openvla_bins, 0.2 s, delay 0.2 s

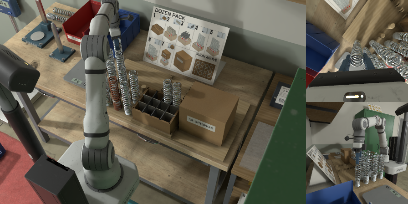R -183 -288 1683, 4 64 77, 28 73 -63, 40. Base. Camera 1300, -5 -64 -77

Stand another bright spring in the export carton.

137 115 100 128 128 128 73 128 128 128
